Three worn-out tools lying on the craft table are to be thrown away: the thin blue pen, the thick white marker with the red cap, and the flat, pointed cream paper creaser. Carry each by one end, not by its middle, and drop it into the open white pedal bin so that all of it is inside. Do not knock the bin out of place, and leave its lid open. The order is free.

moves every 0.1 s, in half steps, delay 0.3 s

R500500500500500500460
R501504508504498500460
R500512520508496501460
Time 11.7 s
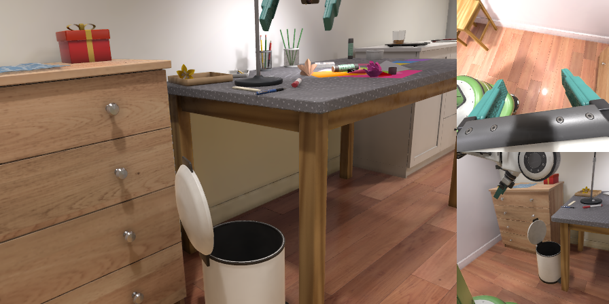C517 R525499417469574440409496542094e579430381

R500522540514494500500
R503534560522492502465e475530513
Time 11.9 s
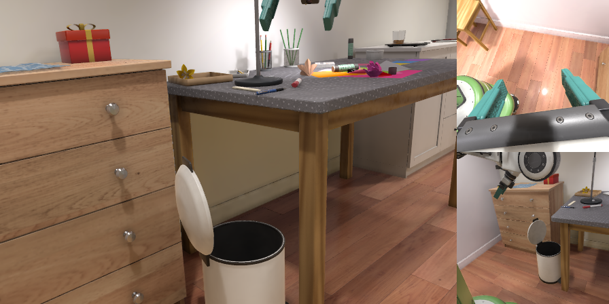C517 R525499417469574441409496542093e579431382

R502542576528490501500e469518526
R502546588532488500500e465524530
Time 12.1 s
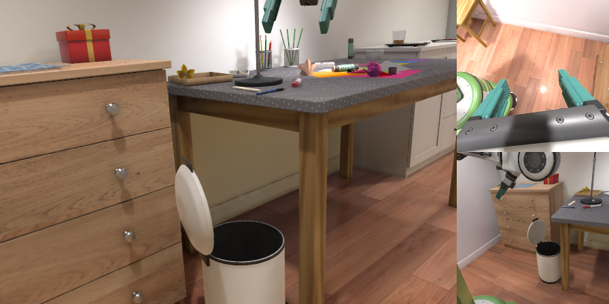C517 R525501421470577443408493540075e577433382

R501546597534486500500
R501546599536484500500
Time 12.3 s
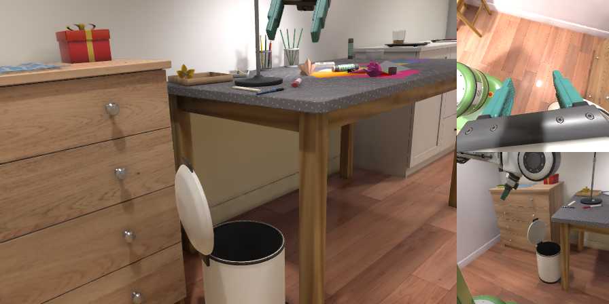C517 R526506429472582450407489535057e574436385

R499542601536484500500
R497538601534486502500
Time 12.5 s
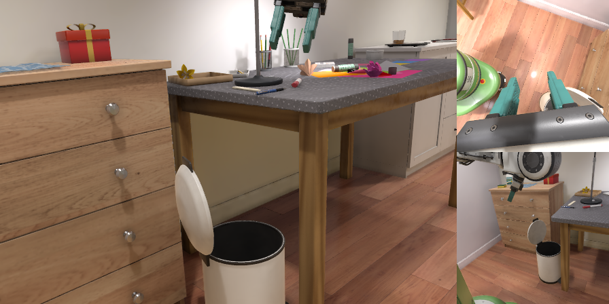C517 R525511439474587459405485529049e570440388

R499536601534486502500e473552531
R499534601534484500500
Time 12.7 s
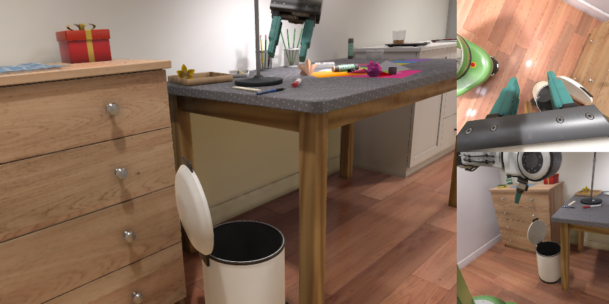C517 R525515449476592469404482521049e566447390

R497528603534484500500e478570535
R496526605536484500500
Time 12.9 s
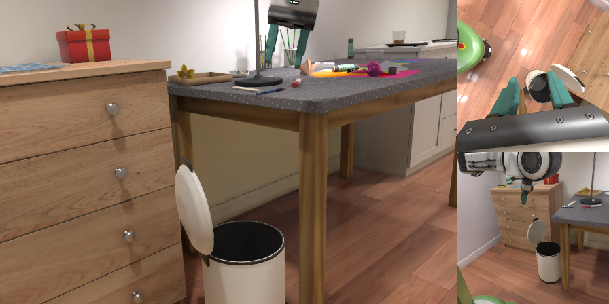C517 R525519460476595480403479513049e563453394

R495524603536484502500
R495522603534484502500
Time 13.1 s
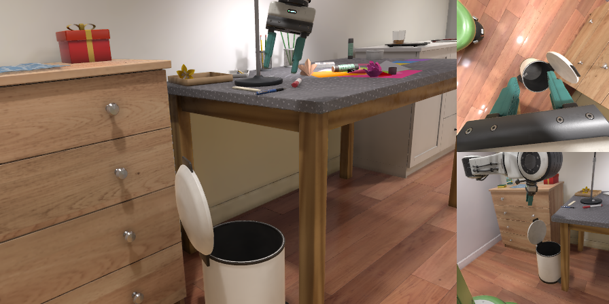C517 R525522471477597490403478505049e560460397

R493516603534484500500
R493514603534482500500e487544544
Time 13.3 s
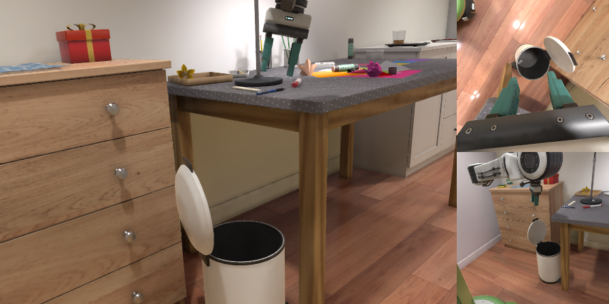C517 R524525482477597501403477496049e559467401

R491510604534482500500
R491508604532482500500
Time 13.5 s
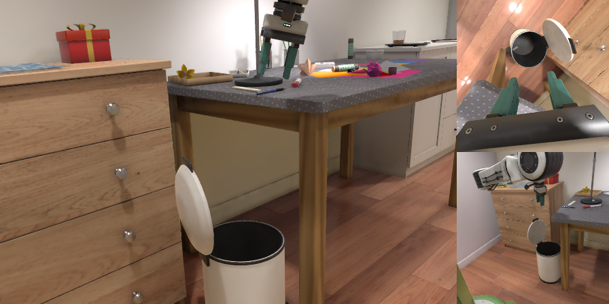C517 R523527493477596512403478487049e557473406

R489506602532482502500
R489502602534482502500
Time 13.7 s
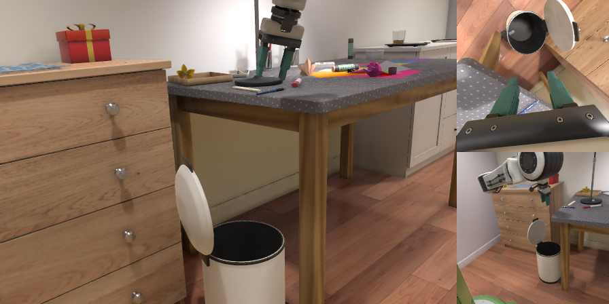C517 R522528504475594522405480478049e556477411

R487500602534482502500e498540551
R485496602534482502500e498536553
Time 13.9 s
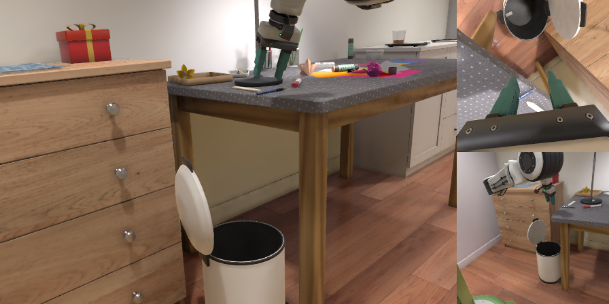C517 R521529515473591531406483469049e555482416

R487492600532482502500e498532555
R486492592530482503500e500532552
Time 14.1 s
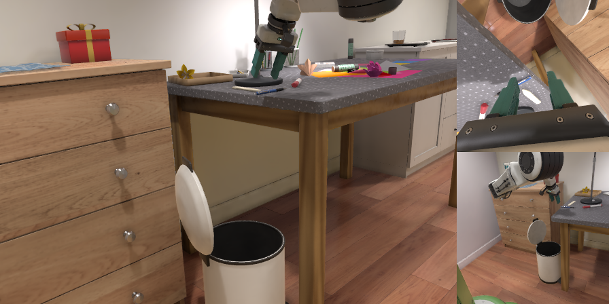C517 R519529525470587540409487461049e554487422

R489492580527484503500e501526546
R489492566522488502500
